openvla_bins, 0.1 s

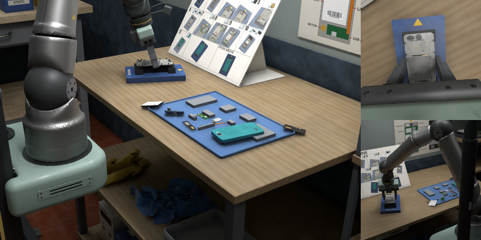R -82 -189 1553, 28 86 44, 14 41 -90, 55. Camera 531, 0 -91 -42

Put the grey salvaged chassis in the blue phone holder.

128 129 129 128 128 128 105
